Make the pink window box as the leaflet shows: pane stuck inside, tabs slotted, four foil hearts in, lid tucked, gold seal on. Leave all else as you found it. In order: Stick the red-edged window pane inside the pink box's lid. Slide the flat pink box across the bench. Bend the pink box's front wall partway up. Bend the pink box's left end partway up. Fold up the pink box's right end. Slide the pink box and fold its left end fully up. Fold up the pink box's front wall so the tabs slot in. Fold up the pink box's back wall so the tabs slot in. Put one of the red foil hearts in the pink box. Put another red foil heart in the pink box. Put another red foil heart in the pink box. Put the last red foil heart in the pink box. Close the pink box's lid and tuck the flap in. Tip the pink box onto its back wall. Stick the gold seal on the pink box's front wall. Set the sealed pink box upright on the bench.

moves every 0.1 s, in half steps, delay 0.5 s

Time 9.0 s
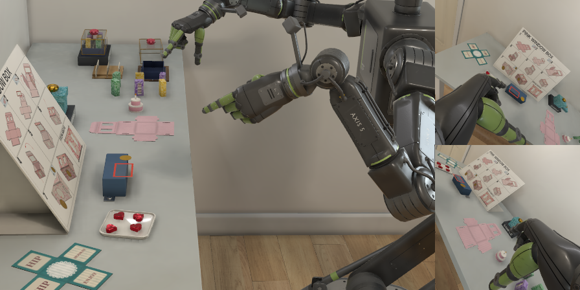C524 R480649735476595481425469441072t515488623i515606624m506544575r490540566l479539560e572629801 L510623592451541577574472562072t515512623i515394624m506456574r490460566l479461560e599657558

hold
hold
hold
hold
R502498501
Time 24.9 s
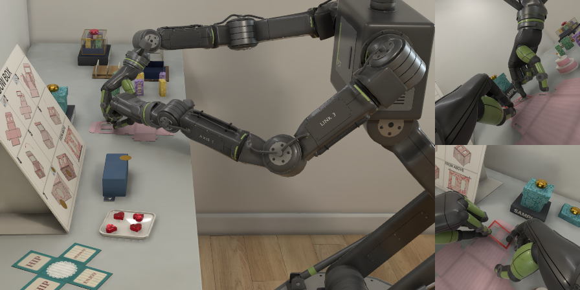C524 R444683710519589458404509475034t515513625i515579625m506544574r490540566l478539560e526638769 L440681692445574538561567457000t515463625i517451625m506455566r490458558l478460553e546670627

Li501509497m500500497r500499497
Lm500500497l500499498
Lr500499498
Lm500499498
Ri499503501 Lt500499500i499495501m500500501r500500501l501500500
Lt500499500m500500501r500501501
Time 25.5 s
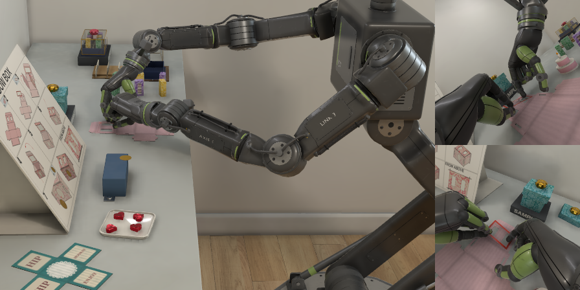C524 R443683710519589457404509475034t515513625i515579625m506544574r490540566l478539560e526639769 L440681692445574538561567457000t515462625i517449625m506456566r490459559l478459553e546670627

Lt500499500i500495502
Li501495501
Li501495501
Ri499504500 Li500495501
Li499495500
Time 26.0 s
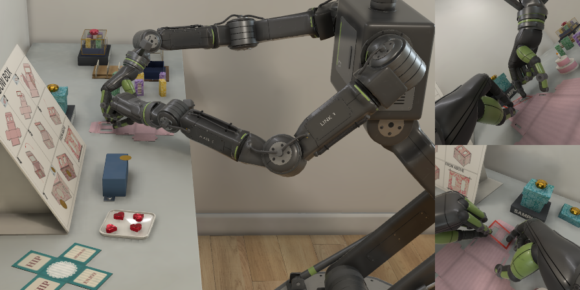C524 R443683710519589457404508475034t515513625i515579626m506544574r490540566l478539560e526639769 L440681692445574538561567457000t515463625i517449625m506455564r490458557l478458552e546670627

Ri499504499 Li499495500
Li499495500
Li499494500
Li499493500
Li499492500
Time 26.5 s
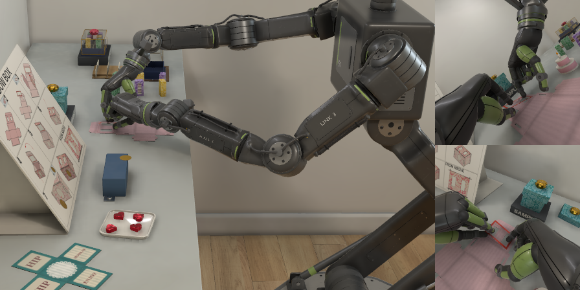C524 R443683710519589457404508475034t515513625i515579626m506544574r490540566l478539560e526639769 L440681692445574538561567457000t515463625i517442627m506455564r490458557l479458552e546670627

Ri500504501 Li499491501
Li499491501
L503498497
hold
L502500494
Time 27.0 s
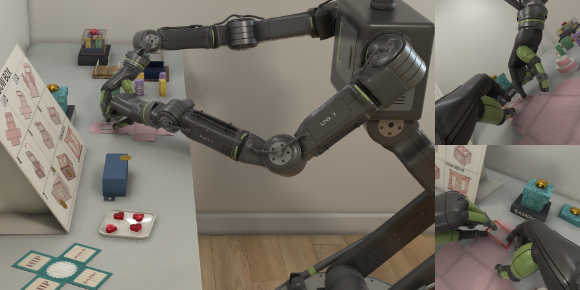C524 R444683710519589457404509475034t515513625i515580625m506544574r490540566l478539560e526639769 L440681692445574538561567457004t515463625i516433627m506455564r490458557l479458552e546670627

Ri499505500 L504502493
L505502491
Ri498505500 L504500490
R504508498 L504500490
Ri499502500 L505500491
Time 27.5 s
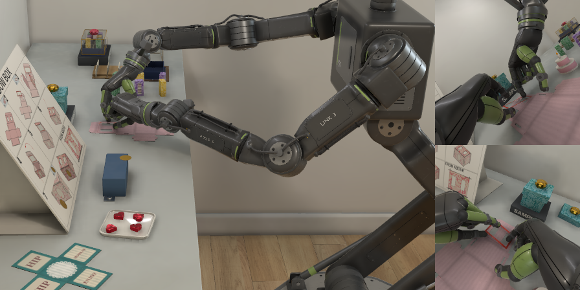C524 R444683710519589457404509475034t515513625i516580625m506544574r490540566l478539560e526639769 L440681692445574538561567457009t515463625i515423628m506455564r490458557l479458552e546670627

L505498491
Ri499500500 L505498491i501499500
R504506498i500499500 L504498493i503495500
Li504495500
Ri500498500 Li504495500
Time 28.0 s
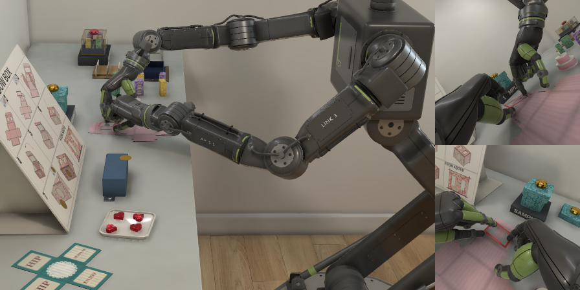C524 R443683710519589457404508475035t515513625i515583625m506544574r490540566l478539560e526639769 L441682690445574538561567457008t515462625i515423628m506455564r490458557l479458552e547671625

Ri500498500 Li503495499
Ri500497500 L503496497
L505486491i501498499
Ri500497500 L510476482i501502499
Ri500496500 L520470475i501503499
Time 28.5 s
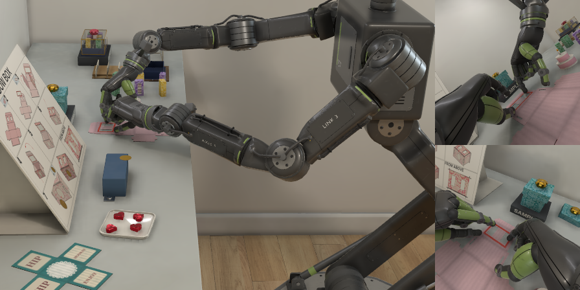C524 R443684710519589458403508475035t515513625i515583625m506544574r490540566l478539560e526639769 L441682688445574538561567457010t515462625i518418628m506455564r490458557l479458552e547671623

L529468470i500504499
R506500500i500496500 L536466471503496500500i500503499
R506496500i500496500 L539464471503490503500
R504488498 L539466473505482507500
R506482500 L540466476505474510500e549544530
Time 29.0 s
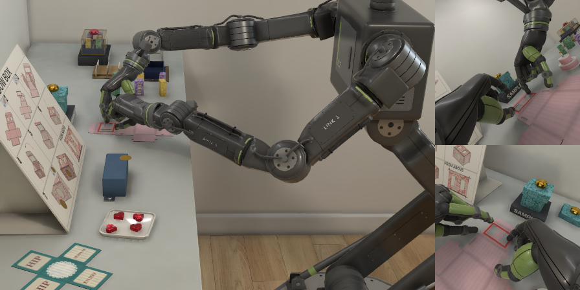C524 R443684710519589457403508475035t515513625i515582625m506544574r490540566l478539560e526639769 L443678686445574538561567457011t515461625i521416626m506455564r490458557l479458552e548671622

R517484499i500501500 L537468479505470510500e546538535
R527494497i500502500 L531470482505470510500e542532540
R522512496 L530472484504470511500e540528546
R508522499 L526476483504472511500e535524545
R501516498 L515484489502482507500e522514530
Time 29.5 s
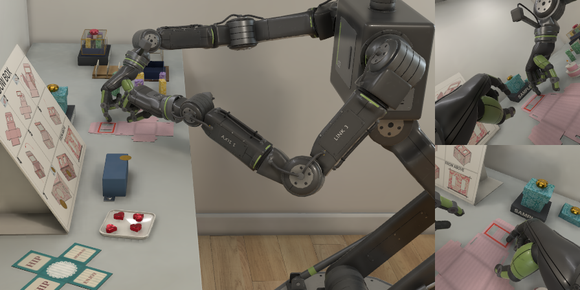C524 R444682710520589458404510475033t515513625i515578625m506544574r490540566l478539560e526638769 L452670678439572534563570465009t515461625i521420625m506455564r490458557l479458552e557679619

R503506497500500500500
R503494497 L501498498
R498484499i500502501
R471482496i500502500
R450490496i500501500
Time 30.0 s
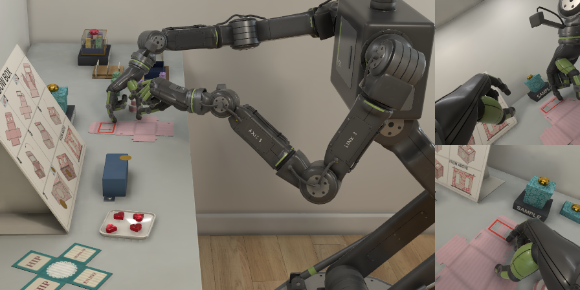C524 R447684710519589458404509475033t515513625i515579625m506544574r490540566l478539560e528639773 L460663673426564518563576485009t515461625i521420625m506455564r490458557l479458552e568688630

R463506497i500499500
R489520498i500499500
R502516501
R506506502
R506494500i499501500
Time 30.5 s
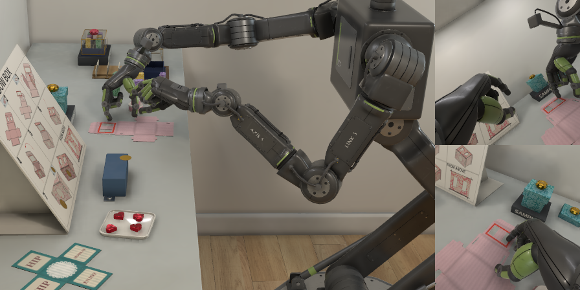C524 R443682709520588458404509475034t515513625i515581625m506544574r490540566l478539560e526638770 L460663672425564517563576485009t515461625i521420625m506455564r490458557l479458552e569688631

R507484495
R517482472
R530490451e502498507
R525508463
R511520488
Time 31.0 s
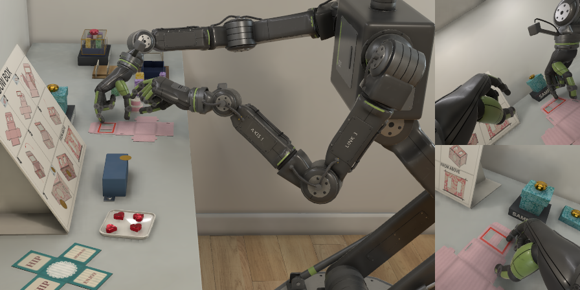C524 R439684709519588457404509475034t515513625i516581625m506544574r490540566l478539560e524638763 L460663672425564517563577485009t515461625i521420625m506455564r490458557l479458552e569688631

R504516498
R503506500
R504496498
R501484493
R488482471
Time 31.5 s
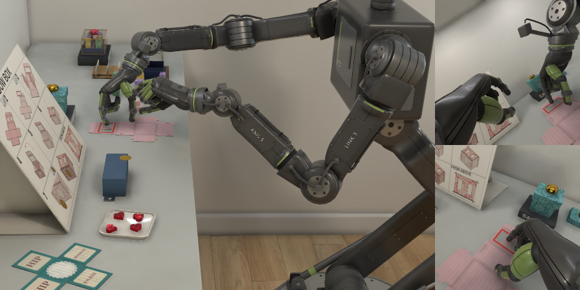C524 R443682702519589458404509475034t515513625i515581625m506544574r490540566l478539560e525638765 L460663672425564517563577485009t515461625i521420625m506455564r490458557l479458552e569688631

R478490449
R483508459
R495520485
R502516501
R505506504
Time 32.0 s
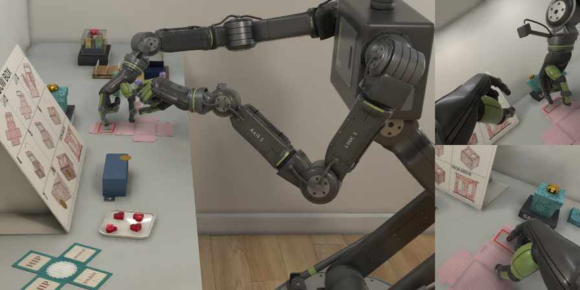C524 R443682701519589458404509475034t515513625i515581625m506544574r490540566l478539560e524638764 L459663672425564517563576485009t515461625i521420625m506455564r490458557l479458552e569688631

R504496501
R507484501
R531482501
R555490501
R546508503e514510544
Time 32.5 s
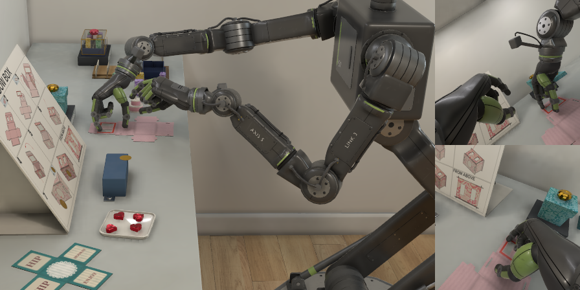C524 R440684694519588457404509475034t515513625i515580625m506544574r490540566l478539560e522637754 L460663672425564517563577485009t515461625i521420625m506455564r490458557l479458552e569688631

R518518500
R504516498
R501506498
R504494498
R504484498i500501500
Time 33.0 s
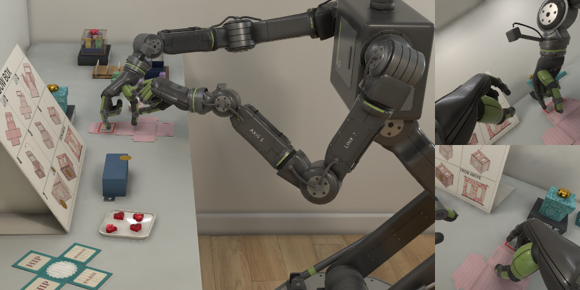C524 R447682695519589458404509475034t515513625i515581625m506544574r490540566l478539560e524638763 L460663672425564517563577485009t515461625i521420625m506455564r490458557l479458552e569688631

R501484498
hold
hold
hold
R503496500
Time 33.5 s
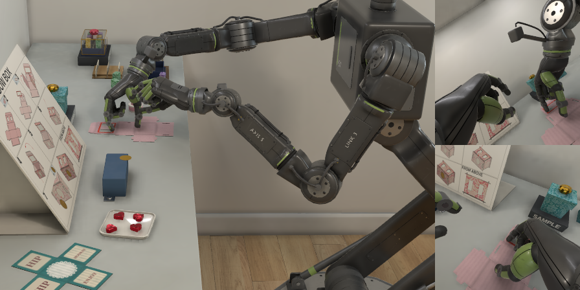C524 R448683695519589458404509475034t515513625i515580625m506544574r490540566l478539560e525639765 L460663672425564517563576485009t515461625i521420625m506455564r490458557l479458552e569688631

hold
R506486500 L512500508t500525499i495501500m500502509r500501505l500502505e504502498
R511468499 L530504524i494500500e511504496
R514460502503496505500 L554508524e524510479
R512466508507490514500 L578514508m500499503r500500502l500500502e539514449
R508476512508486521500 L592518493501500498500t500503500r500500502l500500502e548512428
R505480515509484524500 L594518487r500500502e557510435
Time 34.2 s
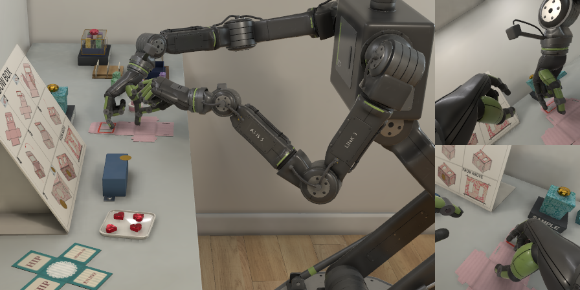C524 R448681695520589458404510475034t515513625i515581625m506544574r490540566l478539560e525638765 L460663672425564517563577485010t515462625i521420625m506456565r490458558l479459552e569688631

R503486518510484525500 L593518486r500500502l500500502e571514459
R503490518510482525500 L591518487r500500502l501500501e582516476
R503492518510482525500 L593518488e591512481
R501492520512482526500 L591518487e597506484
R503494518510482525500 L591516487502500501500e601500485
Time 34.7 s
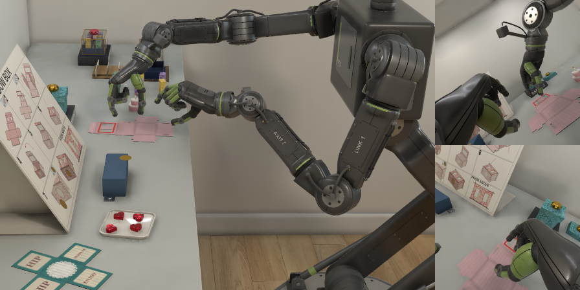C524 R450674697512592463405500468034t515513625i515581625m506544574r490540566l478539560e526635770 L478666675425564517563577485034t515487624i515420625m506457574r490459564l478460558e578691622

R502496515510482525500 L591516487
R504500511510482525500 L570512490
R506502505512482526500 L534506495
R506508500508486521500
R505512494504492511500
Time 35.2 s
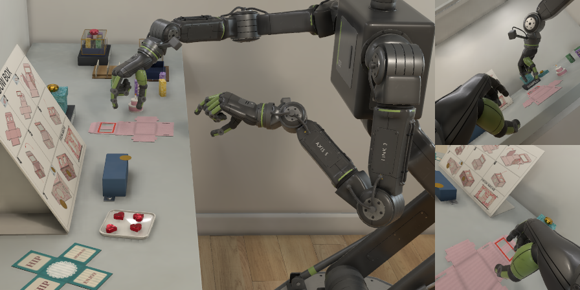C524 R449672703495596473414482451034t515513625i515581625m506544574r490540566l478539560e529635777 L503671672425564517563577485034t515487624i515420625m506456574r490459566l479460559e601694614

R508516485
R511524475502500501500
R511524475
R508512485
R503500497
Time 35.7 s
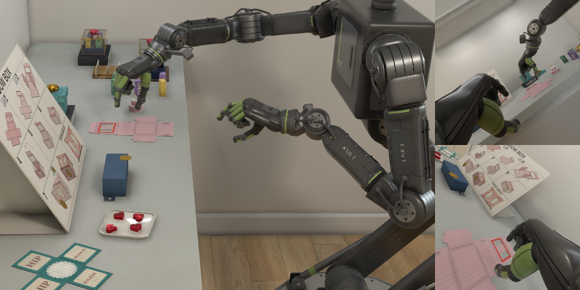C524 R449673705478595479428470437034t515513625i515581625m506544574r490540566l478539560e532637782 L515674671425564517562577485034t515487624i515420625m506456574r490459566l479460559e618692612

hold
hold
R502508501
R502518501
R502524501
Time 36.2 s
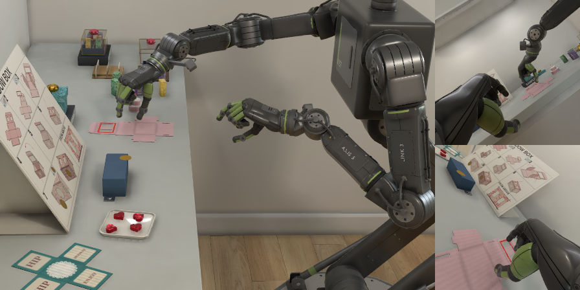C524 R451678701477595480429470437034t515513625i515581625m506544574r490540566l478539560e532640780 L515674671425564517562577485034t515487624i515420625m506456574r490459566l479460559e618693612

R504520498
R515512492
R527512484
R534510479e506506508
R535508478t504495500
R537508479t504494501
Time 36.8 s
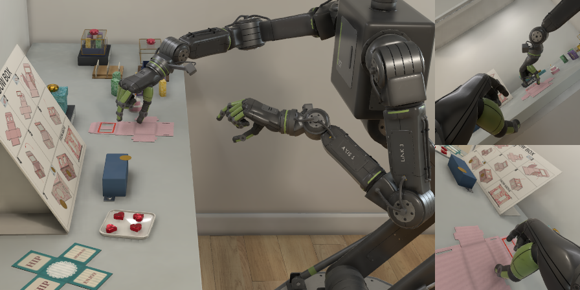C524 R451682701477595480429470437034t515514625i515581625m506544574r490540566l478539560e532642780 L515674671425564517562577485034t515487624i515420625m506456574r490459566l479460559e618693612

R537508479t505493501
R537508479498500499500t505492501
R537508479t505491501
R537510479t505491501
R537510479t505490500
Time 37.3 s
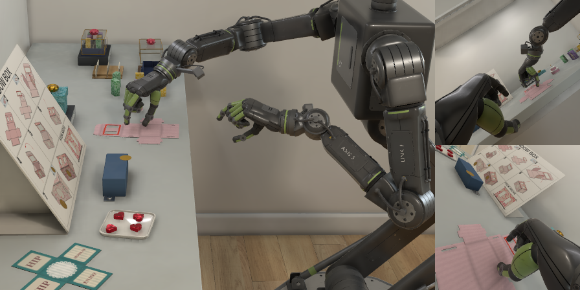C524 R457682698477595480429469437030t512518624i515581625m506544574r490540566l478539560e533643781 L515674671425564517562577485034t515487624i515420625m506456574r490459566l479460559e618693612

R537510479
R537510479t505490500
R538510478
R538512478t505491501
R537512479
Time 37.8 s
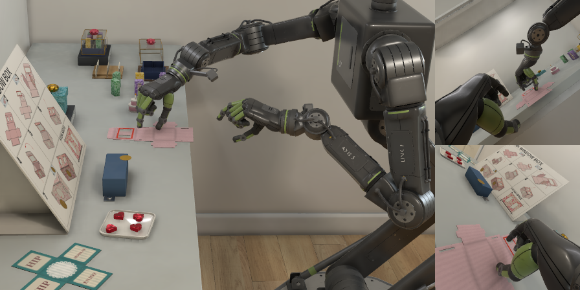C524 R466682692477595480429469437031t514516624i515581625m506544574r490540566l478539560e535645782 L515674671425564517562577485034t515487624i515420625m506456574r490459566l479460559e618693612

R537512479t505491501
R537512479
R534512479
R525514487
hold
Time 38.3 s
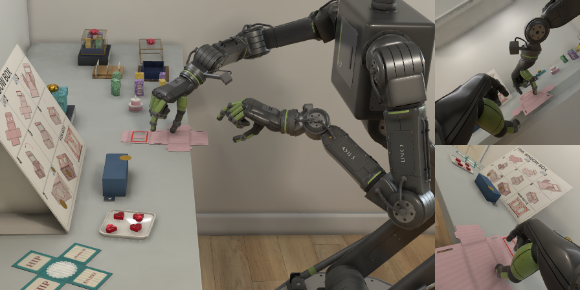C524 R475682687477595480429469437034t515514624i515581625m506544574r490540566l478539560e536649781 L515674671425564517562577485034t515487624i515420625m506456574r490459566l479460559e618693612

hold
R505514497
L500502500
L491520508
L481540515
